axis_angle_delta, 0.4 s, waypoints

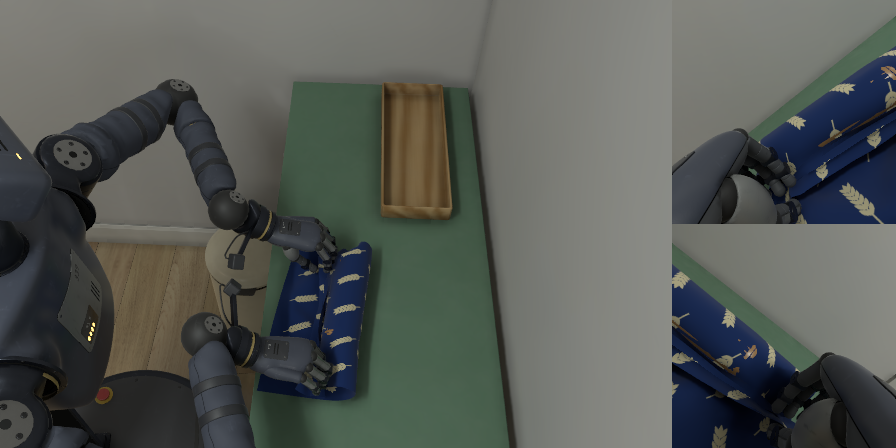R 465 -49 36, 34 -5 -94, 93 -14 35, 11, tips 15 34 124, 21 59 125, 4 62 125, -13 61 122, -28 63 110. L 494 174 35, 34 -5 -94, -93 13 -34, 11, tips 15 -34 124, 21 -61 126, 5 -59 125, -13 -61 122, -28 -63 110. Base. Camera 454 -542 1107, 6 61 -79, 100 -9 1

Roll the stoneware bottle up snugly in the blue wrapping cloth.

right position: 0.0 -0.1 4.4; rotation: 0.15 0.99 0.00 7.5; gripper: 2.3; thumb: 0.0 -0.6 0.0; index: 0.0 0.7 0.0; middle: 0.0 0.4 0.0; ring: 0.0 0.4 0.0; little: 0.0 0.5 0.0
left position: -0.1 0.1 3.0; rotation: 0.17 0.99 0.00 5.2; gripper: 2.2; thumb: 0.0 0.6 0.0; index: 0.0 -0.4 -0.1; middle: -0.1 -0.6 0.0; ring: 0.0 -0.4 0.0; little: 0.1 -0.4 0.0
base: 0.0 0.0 0.0
